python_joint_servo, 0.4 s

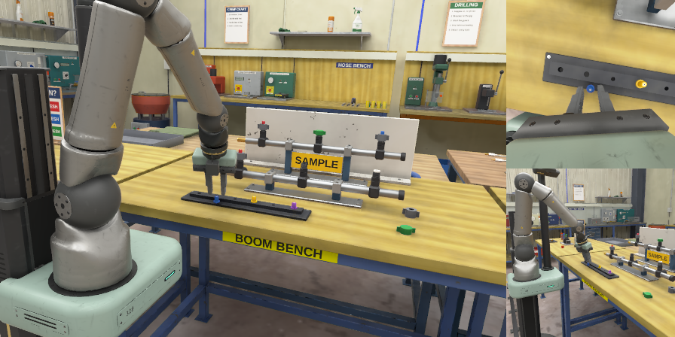R joints 10 13 84 136 -6 26 -28, 136 367 49, -9 31 -95, 97 26 0, 26. Torso joints 425. Base. Camera 559 -529 372, -32 91 -25, 94 34 4
arm.servo_j([0.167, 0.222, 1.467, 2.379, -0.101, 0.457, -0.481])
arm.gripper.move(0.026)
torso.move(0.425)
base.move(0.000, 0.000, 0.000)

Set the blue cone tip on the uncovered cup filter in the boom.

arm.servo_j([-0.010, 0.232, 1.297, 2.395, -0.164, 0.413, -0.412])
